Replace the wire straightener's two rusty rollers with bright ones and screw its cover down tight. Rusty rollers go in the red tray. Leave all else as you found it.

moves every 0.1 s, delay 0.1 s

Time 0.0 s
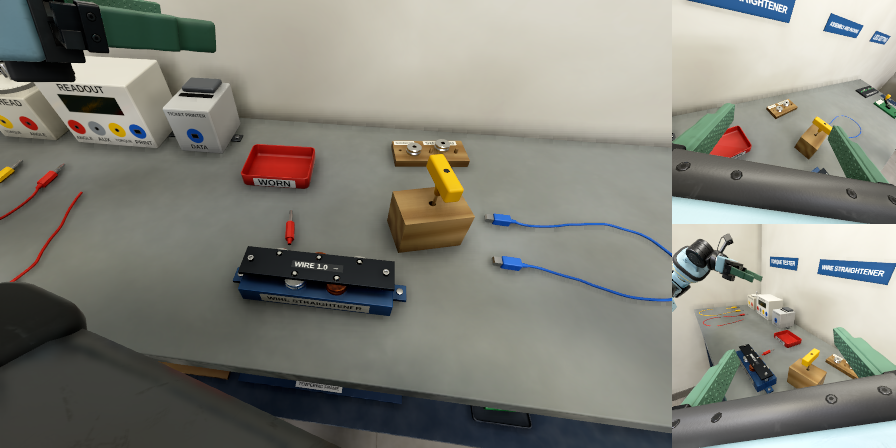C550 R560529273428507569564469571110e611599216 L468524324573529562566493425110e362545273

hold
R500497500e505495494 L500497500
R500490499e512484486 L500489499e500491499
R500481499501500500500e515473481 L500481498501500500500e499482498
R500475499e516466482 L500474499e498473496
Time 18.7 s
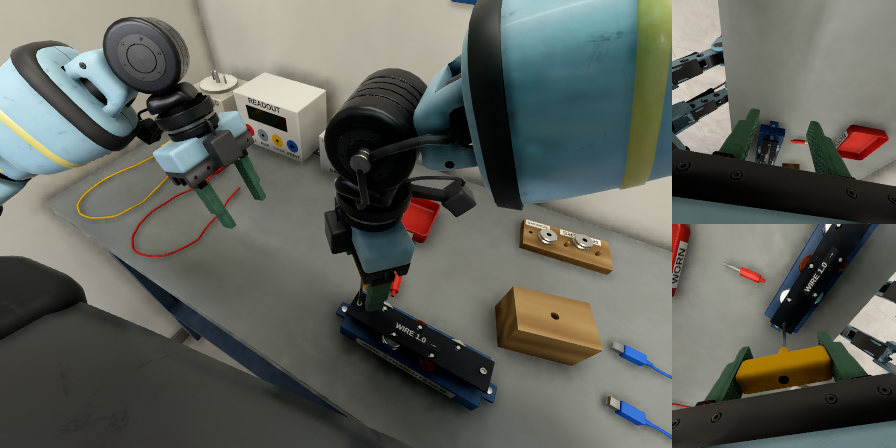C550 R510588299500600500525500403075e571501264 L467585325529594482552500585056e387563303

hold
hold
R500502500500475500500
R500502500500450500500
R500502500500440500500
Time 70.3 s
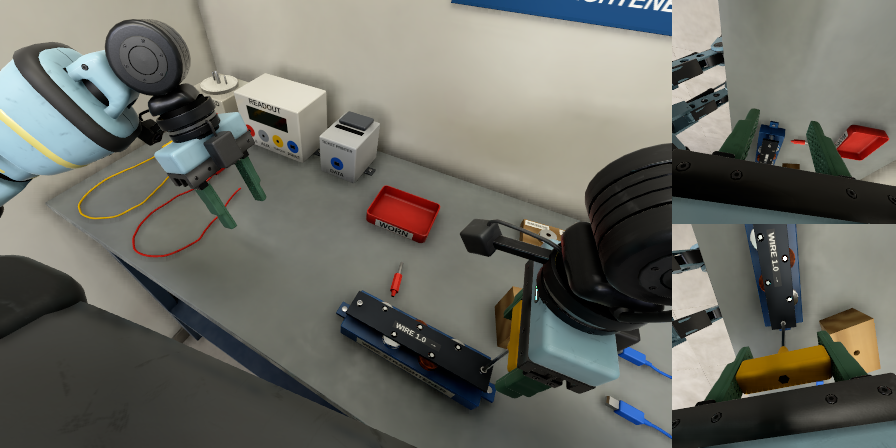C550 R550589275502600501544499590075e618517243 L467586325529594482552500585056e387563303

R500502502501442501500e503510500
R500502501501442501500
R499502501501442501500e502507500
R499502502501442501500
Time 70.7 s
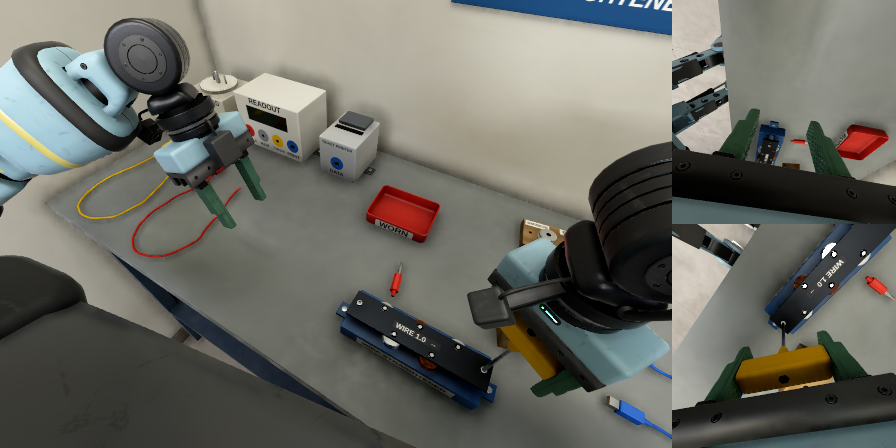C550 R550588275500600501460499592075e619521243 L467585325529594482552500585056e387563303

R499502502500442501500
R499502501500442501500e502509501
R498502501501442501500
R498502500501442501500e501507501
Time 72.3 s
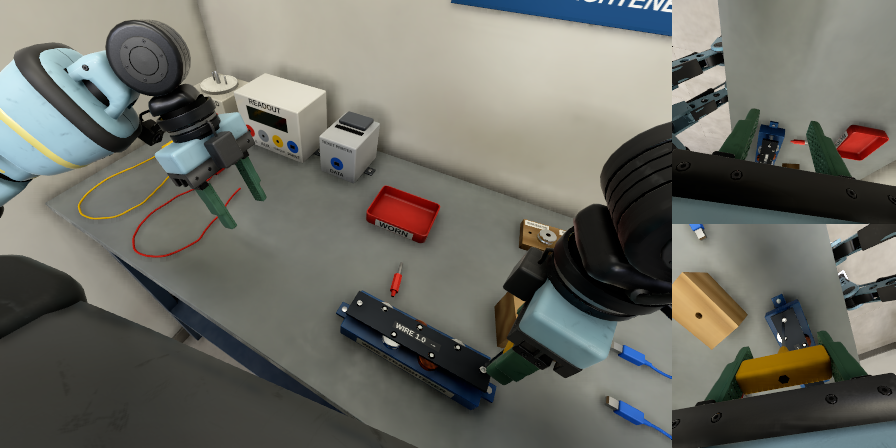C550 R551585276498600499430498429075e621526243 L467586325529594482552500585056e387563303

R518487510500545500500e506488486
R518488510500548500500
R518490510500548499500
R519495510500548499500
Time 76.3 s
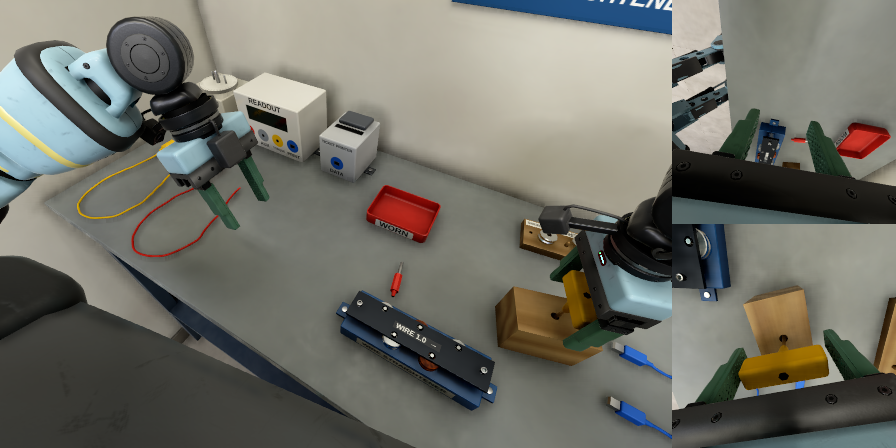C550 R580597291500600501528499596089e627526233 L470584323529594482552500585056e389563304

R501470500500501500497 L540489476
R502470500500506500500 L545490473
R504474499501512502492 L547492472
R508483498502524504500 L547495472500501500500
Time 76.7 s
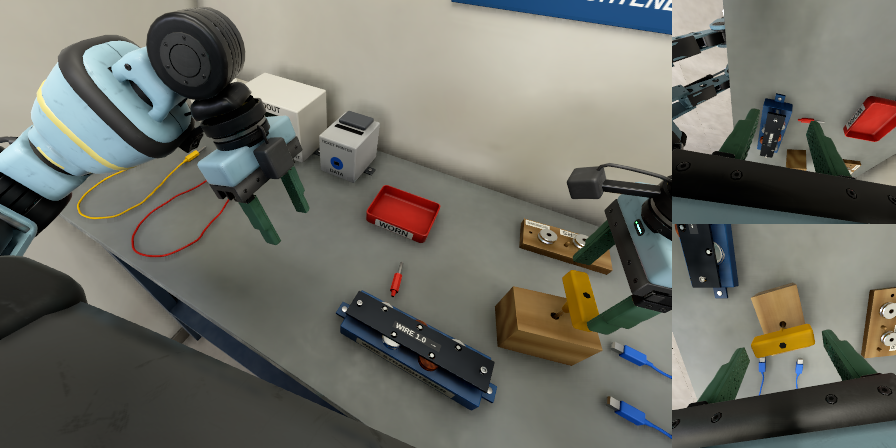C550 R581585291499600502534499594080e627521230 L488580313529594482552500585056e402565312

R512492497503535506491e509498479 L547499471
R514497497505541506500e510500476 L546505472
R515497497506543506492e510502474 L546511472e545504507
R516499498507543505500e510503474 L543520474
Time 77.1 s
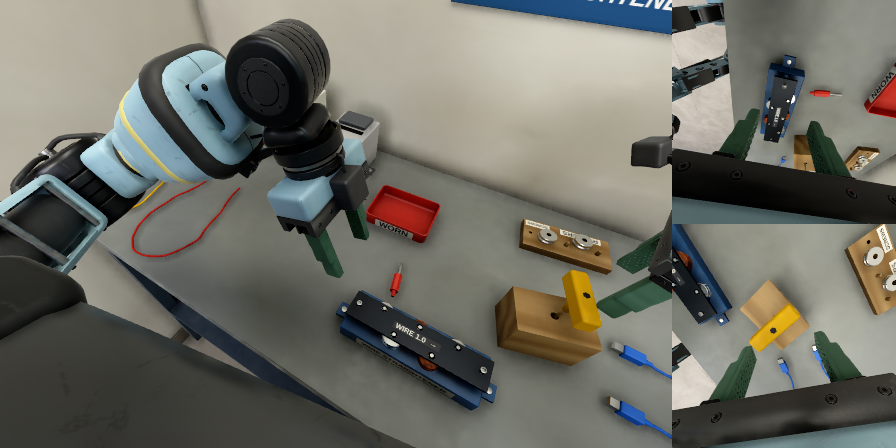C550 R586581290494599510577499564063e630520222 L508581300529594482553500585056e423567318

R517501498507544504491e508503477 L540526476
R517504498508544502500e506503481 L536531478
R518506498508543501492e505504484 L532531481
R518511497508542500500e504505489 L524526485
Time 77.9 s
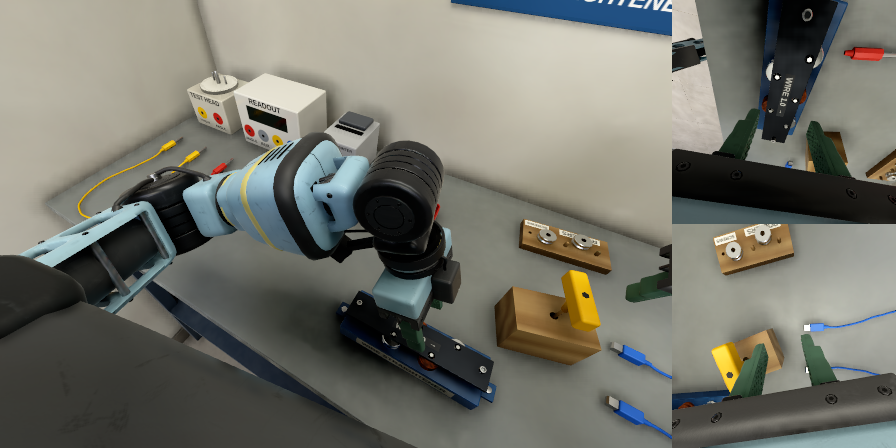C550 R600587288516594530588500453040e635523209 L531600287529594482553500585056e447576316

hold
hold
hold
L500509499500500500497
L499518498500499500500
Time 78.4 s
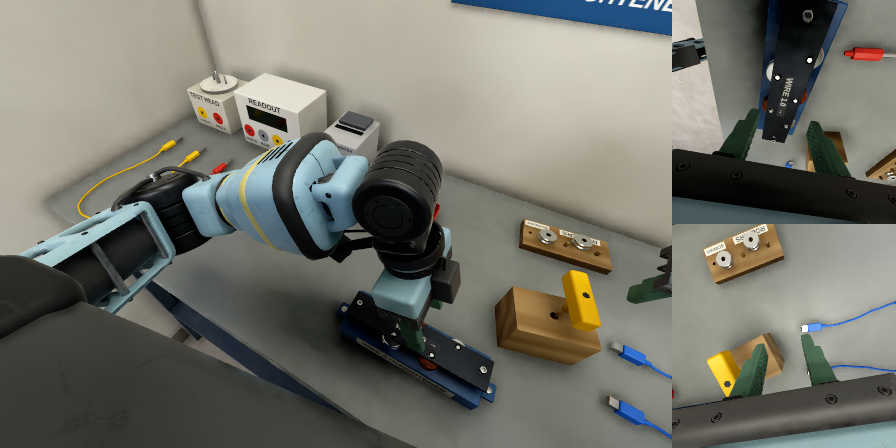C550 R601588288518594530585500448040e635523210 L531600287529594482553500585056e446576316

L499519499
L499515500
L500513500
L500511499
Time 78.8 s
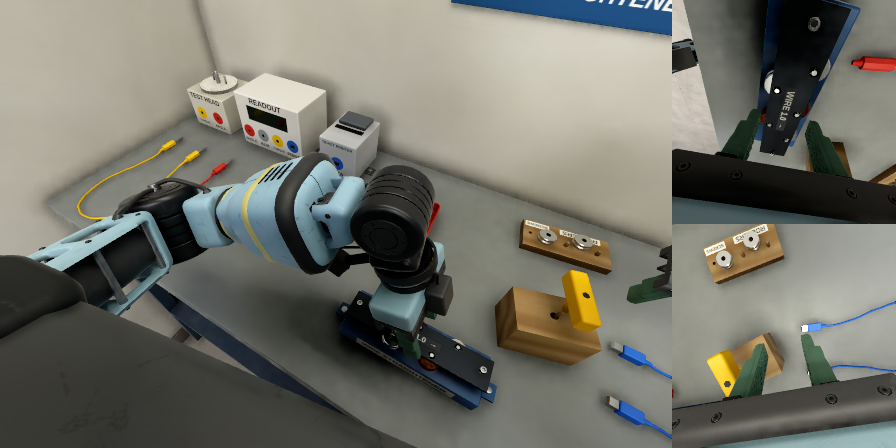C550 R601588288518594530585500448040e635523210 L531606286529594482552500585053e445580314

L500507500
hold
hold
L500500500500500501478
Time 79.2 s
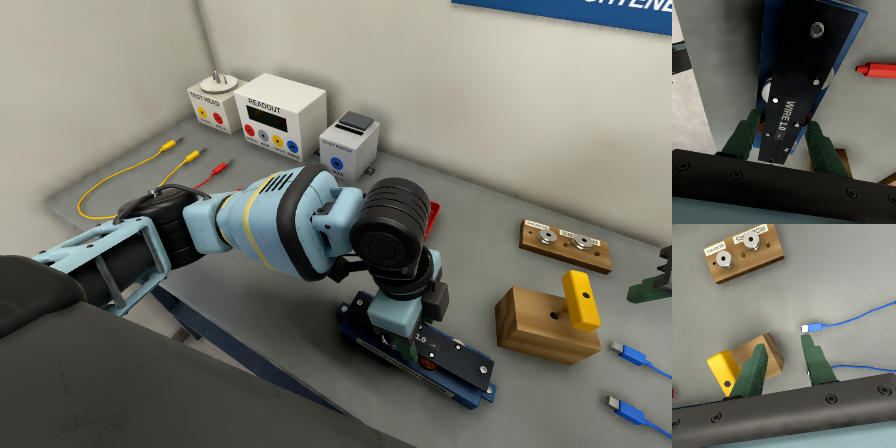C550 R601588288518594530585500448040e635523210 L531610286529594482552500585053e444582314

hold
hold
hold
hold
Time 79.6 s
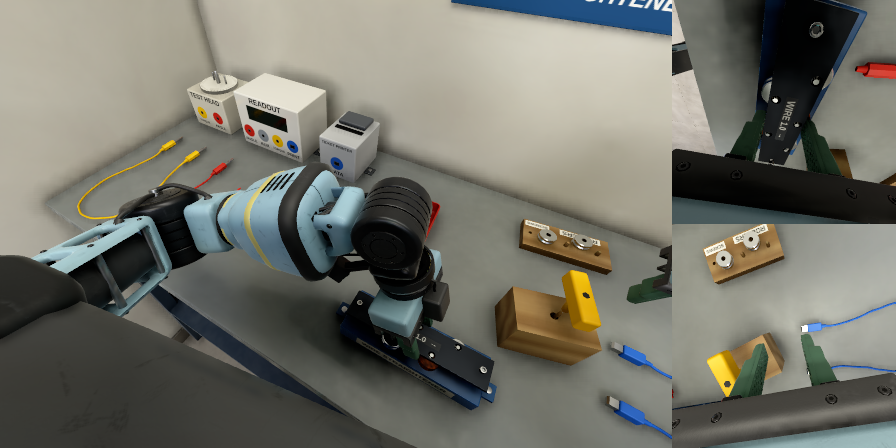C550 R601588288518594530585500448040e635523210 L531610286529594482552500585043e444582314

hold
L500499500
L500497500
L500495500
L500495500
L500495500
L500494500
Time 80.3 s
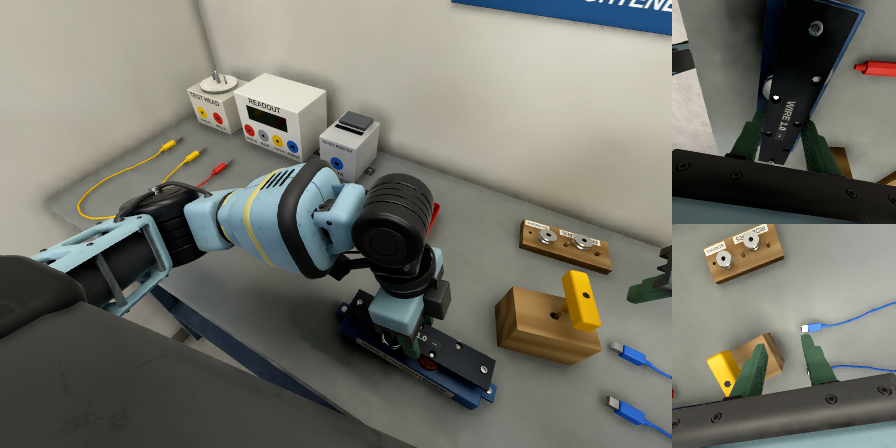C550 R601588288518594530585500448040e635523210 L531609286528594482552500585043e445581314

L500494500
L500494500
L500496500
L500498500
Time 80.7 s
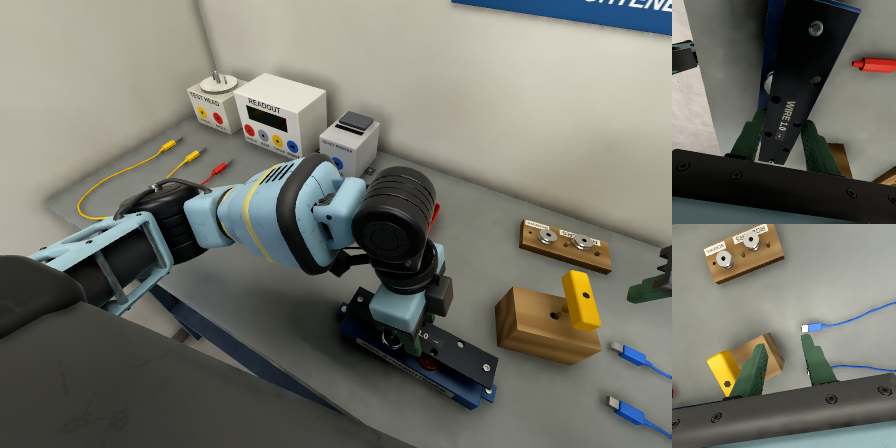C550 R601588288518594530585500448040e635523210 L531606286528594482552500585043e445580315

hold
hold
R492492499500501500500 L494493503
R482484497 L487486508
R468480496 L474483516
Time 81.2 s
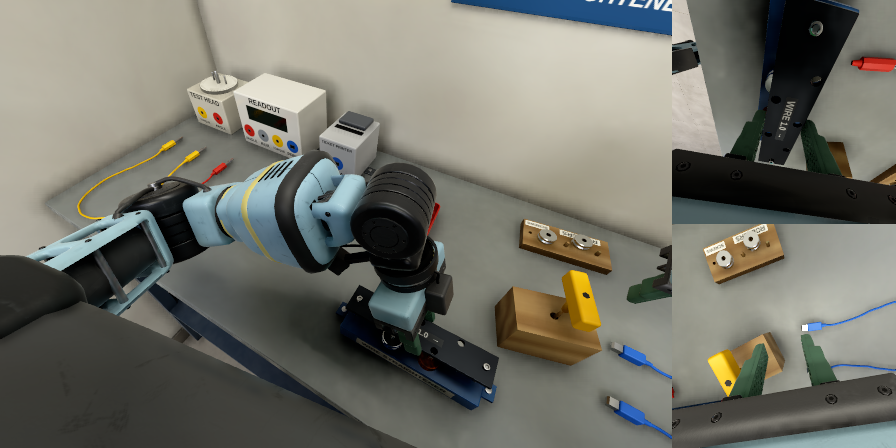C550 R601588288518594530585500448040e635522210 L530606286528594482552501585043e444579315

R458481495 L463485522
R451487494e483478529 L457486526
R448495493e479478534 L455489527
R447501493e475481538 L455493527500499500500
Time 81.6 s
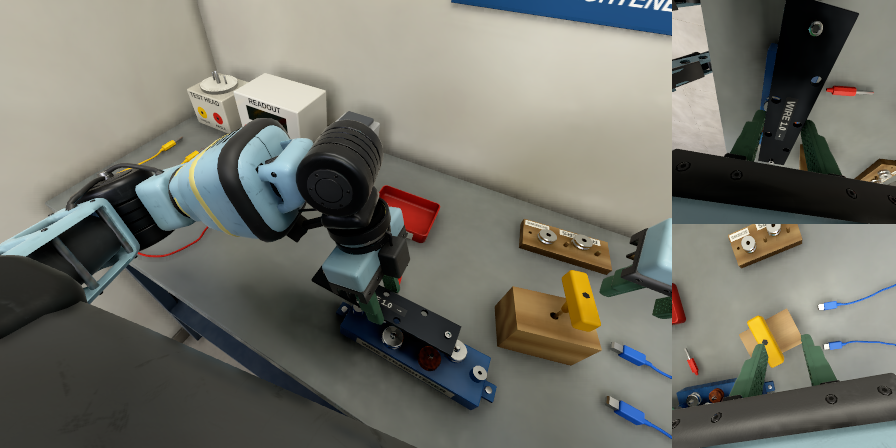C550 R583579286519594530585500447040e630515219 L516598295529594482552500585043e430575317

R447506492e471484541 L454497527
R449512493 L455499527500500500500
R451519493499500501500 L454501527
R456527494 L455506527
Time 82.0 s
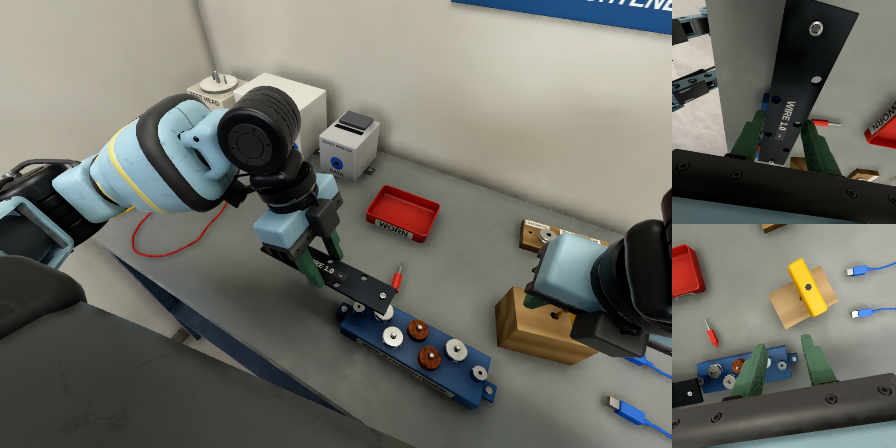C550 R560581283519594530585500447040e617508237 L496596307529594483551500586043e408571312

R459532495e462510543 L456507527
R464536495e462513539 L457509526
R469536496 L460510524500500500500
R476530497 L469509519
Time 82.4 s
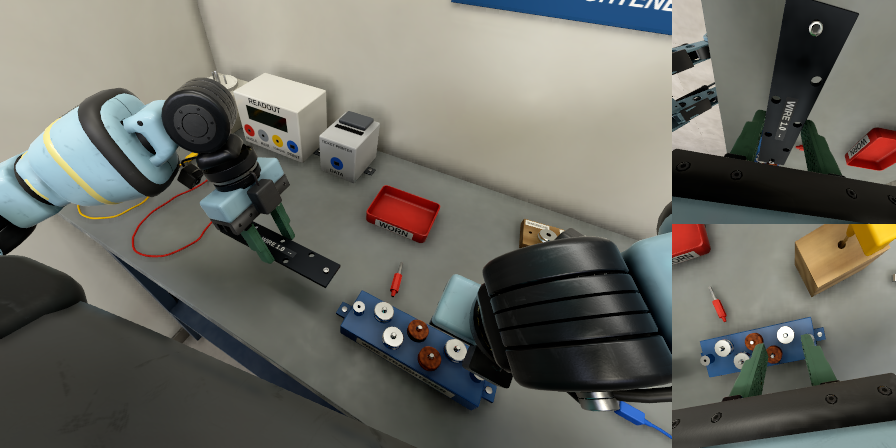C550 R542595281518594529585500447040e601511256 L476599319529594482552500586043e391567304

R485521498 L479506513
R493510499 L490503506
hold
L500500500
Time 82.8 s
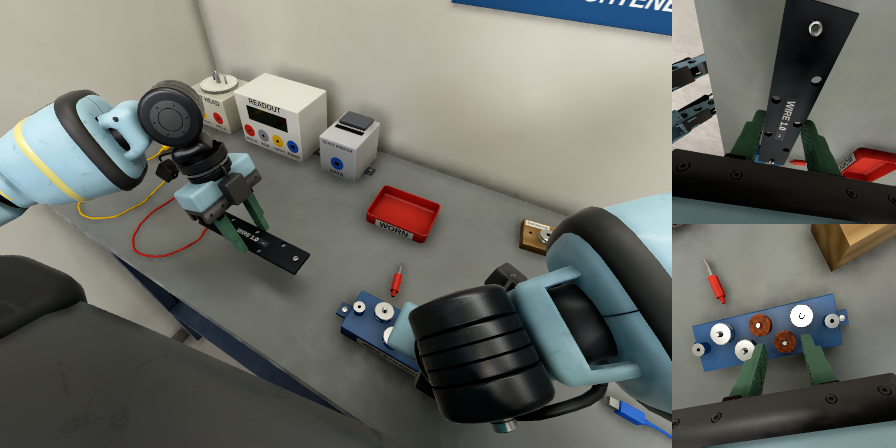C550 R534605280518594529585500447040e593518264 L467602325529594482552500586043e384565299

hold
R500501500
R500506500 L500499500
R501511500
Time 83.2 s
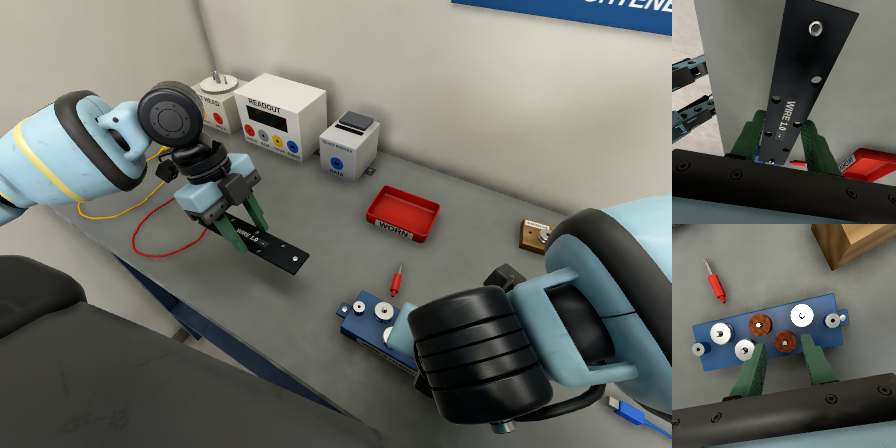C550 R534605280518594529585500447040e593518264 L466602325529594482552500586043e384565299

R501514500
R500514500e497506504
R500512500
R500510500500501500500
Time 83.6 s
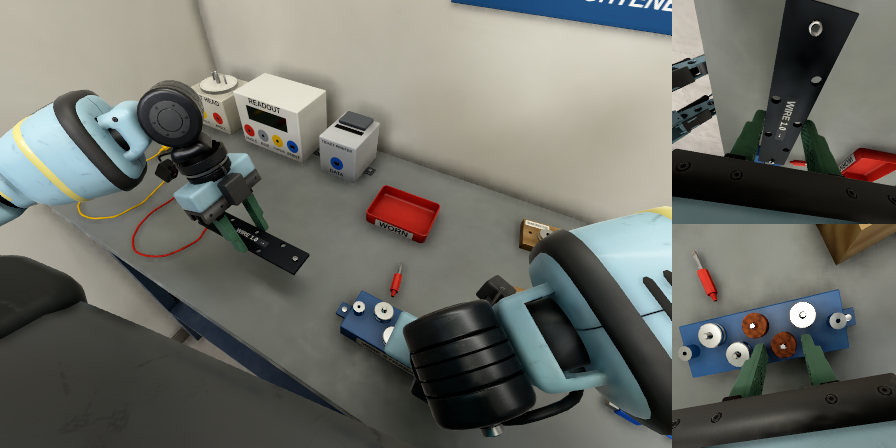C550 R534610280518594529585500447040e592522266 L466602325529594482552500586043e384565299

hold
R500502500
hold
R500500500500500500478
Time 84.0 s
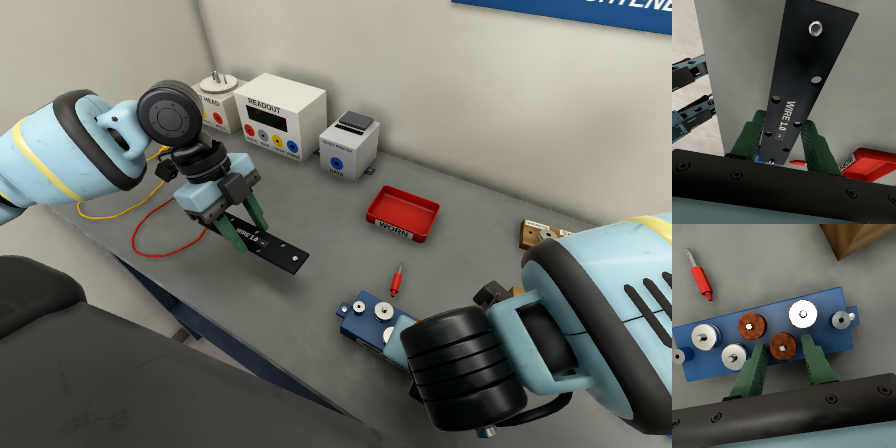C550 R534613280518594529585500447040e591523267 L466602325529594482552500586043e384565299

hold
hold
hold
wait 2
R500492500
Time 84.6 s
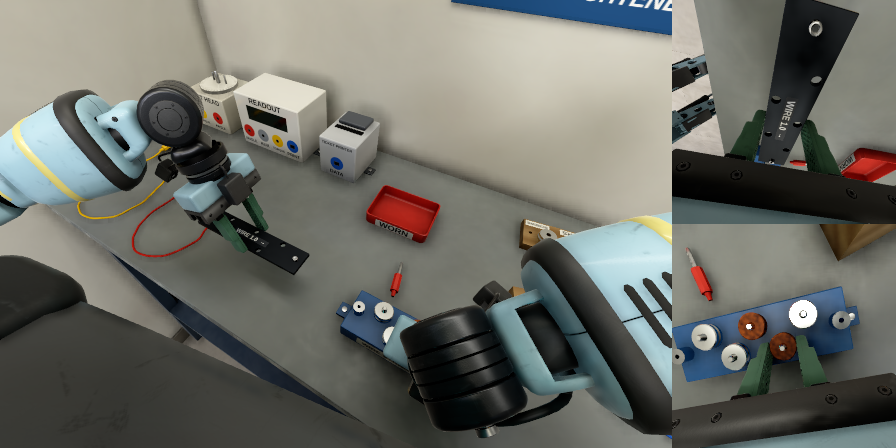C550 R534613280518594529585500447029e591523267 L466602325529594482552500586043e384565299

R500485500
R500482502500499500500
R499483507
R499485520500498500500
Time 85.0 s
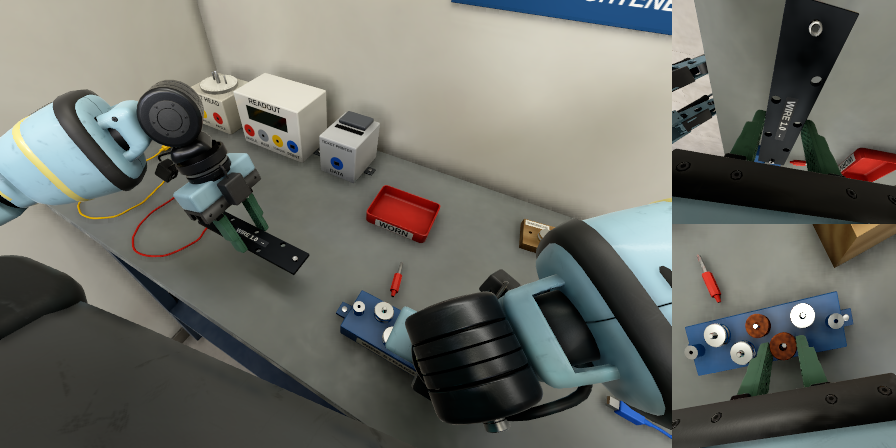C550 R534607281518594529585500447029e592520265 L466602325529594482552500586043e384565299

R499488533500496500500e500494497
R498489543501494500500e500494498
R497489548501493500500e497499501
R497492550500493500500e495504504
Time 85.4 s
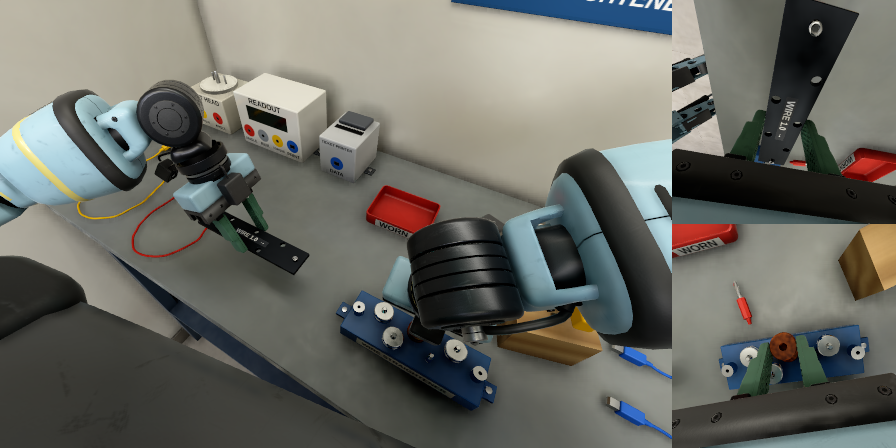C550 R533601296516594530588500453029e593517264 L466602325529594482552500586043e384565299

R498494550500493500500e494505505
R498498550501493500500e490509508
R497499551501493500500e488510510
R497502551501493500500
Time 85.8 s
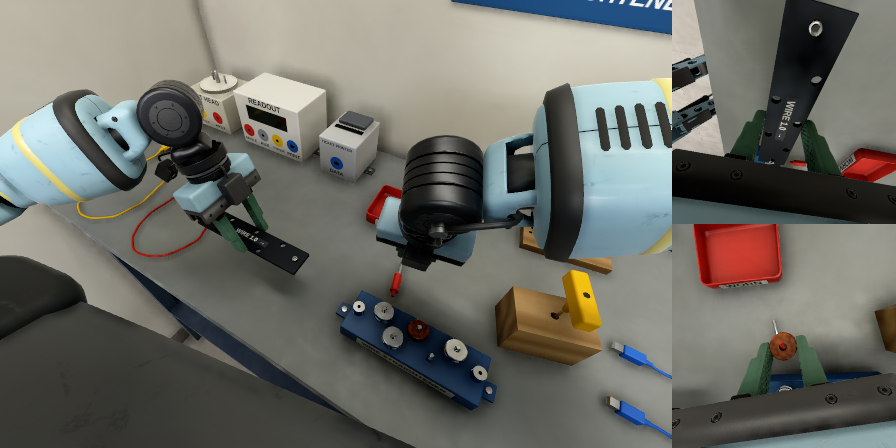C550 R533599318513594531593500462029e590520266 L466602325529594482552500586043e384565299

R497507550501493500500
R497511550501494500500
R497515548501494500500
R498518545501494500500
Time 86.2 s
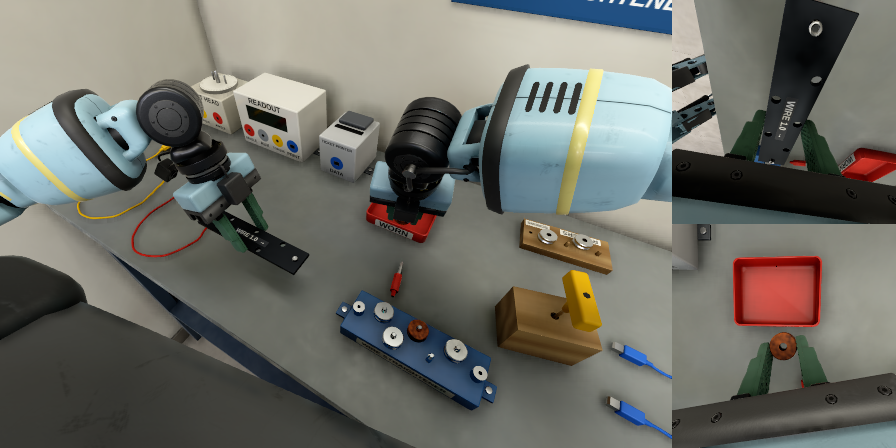C550 R532602337510594532596500470029e582527271 L466602325529594482552500586043e384565299

R498519541501494500500
R498515531501495500500
R498511521
R498506510501499500500
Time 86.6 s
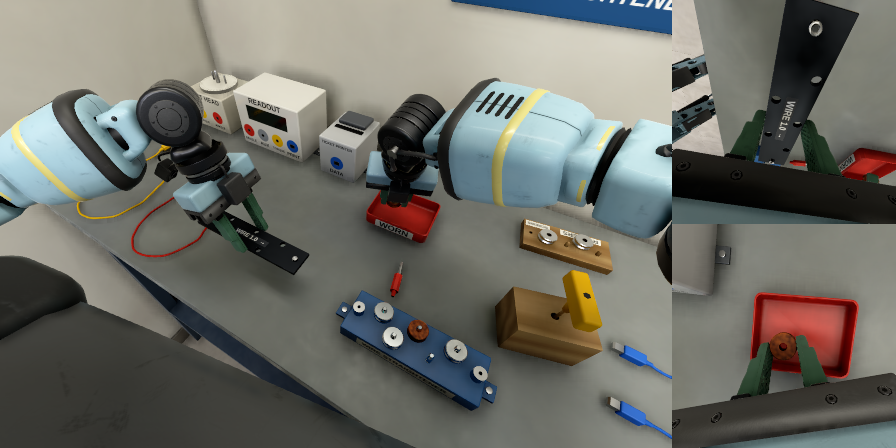C550 R532609354507594533598500478029e572539275 L466602325529594482552500586043e384565299

R499502502
hold
hold
R501507500
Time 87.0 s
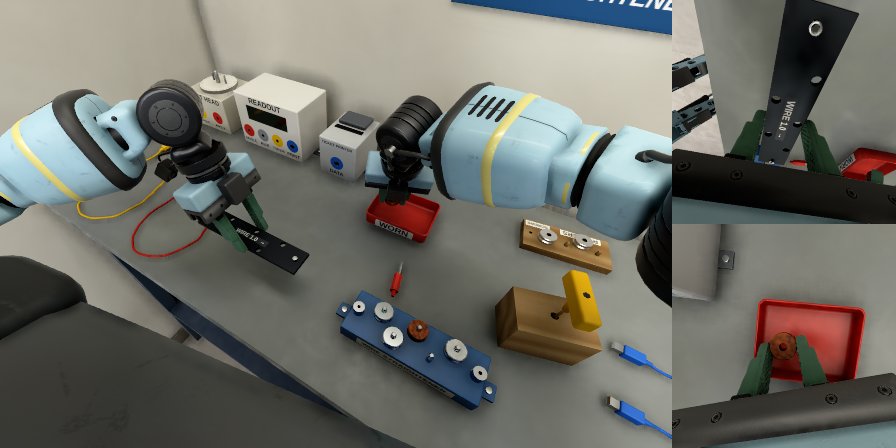C550 R532611357507594534598500479029e570541276 L466602325529594482552500586043e384565299

R502513501
R502516500
R501515500
R501513500
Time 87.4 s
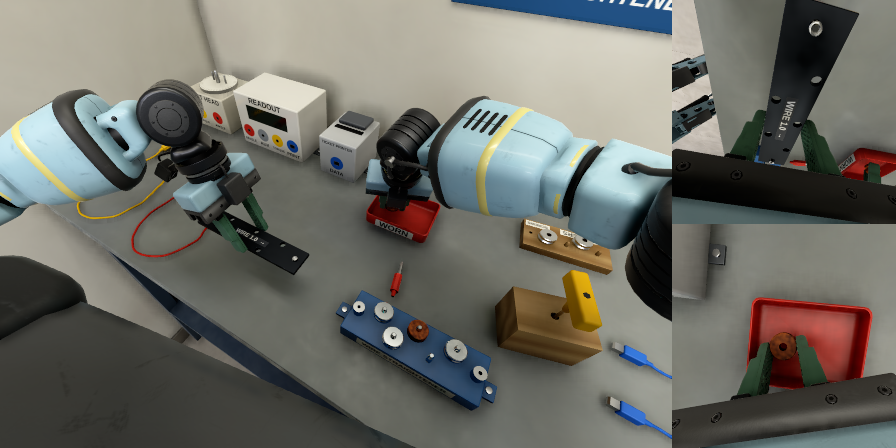C550 R532616357507594534598500479029e569543276 L466602325529594482552500586043e384565299

R500511500499500500510
R500506500499500500509
R500502500
hold
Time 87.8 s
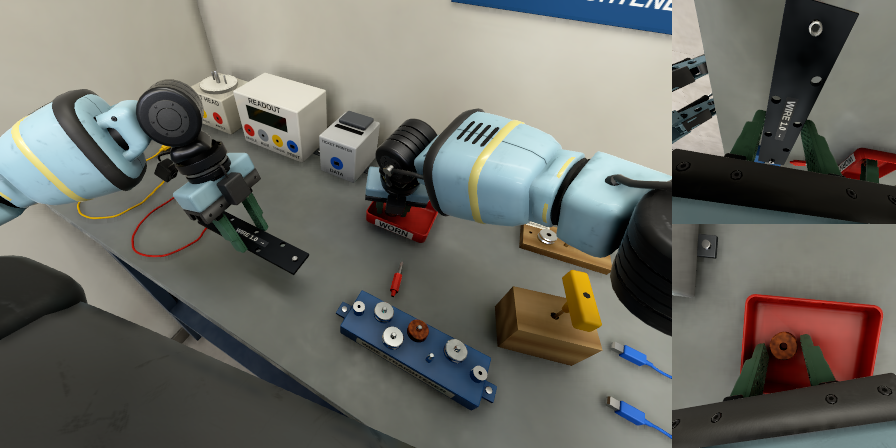C550 R532620357507594533598500479038e568546276 L466602325529594482552500586043e384565299

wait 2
R500490500
R502480499
R512474497500498500500
R523475493500495501500
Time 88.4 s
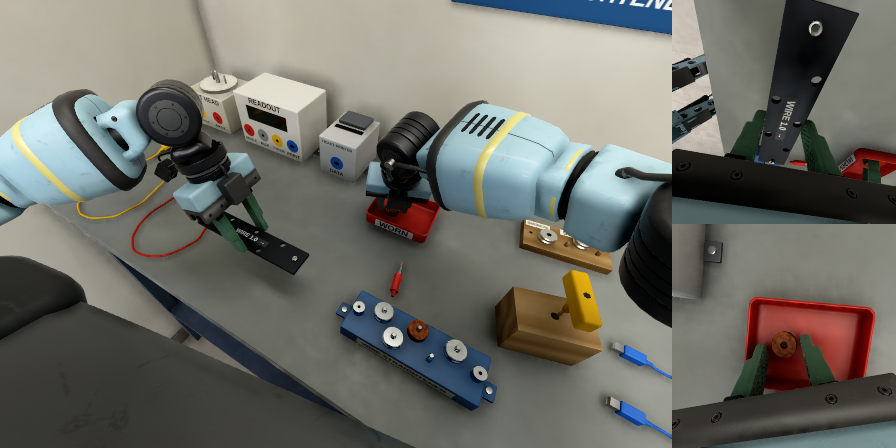C550 R533615357507594533598500479038e570544276 L466602325529594482552500586043e384565299

R535477490500493501500e539479489
R542480488500492500503
R545483487500491500500
R547488486499490500500
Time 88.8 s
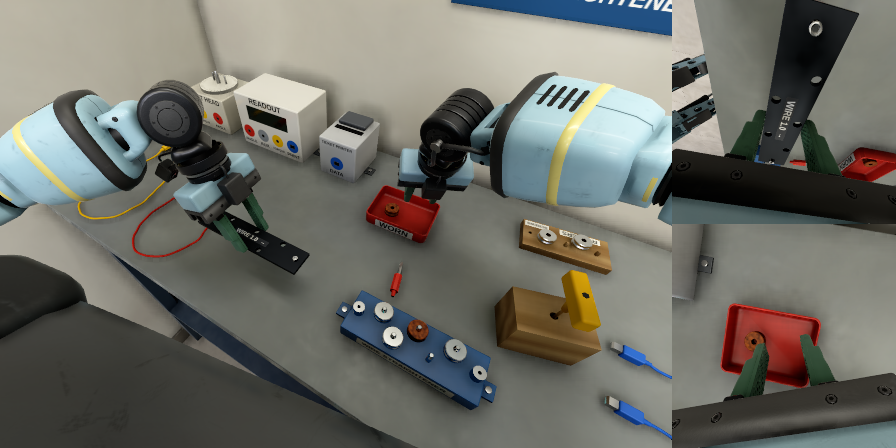C550 R544607354504594534599500487038e585536272 L466602325529594482552500586043e384565299

R548492487499490500500
R548497486499490500500
R548500486500490500500
R548503486500490500503
